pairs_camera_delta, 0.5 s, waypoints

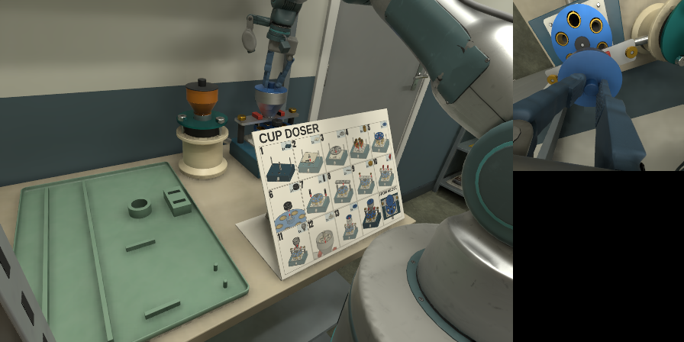R 38 -286 945, -19 80 57, -98 -19 -7, 22. Base. Camera 483, 8 -86 -50

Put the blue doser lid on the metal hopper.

position x=+0 y=+0 z=+0 grip=+15 | base forward=+0 left=+0 turn_left=+0.0
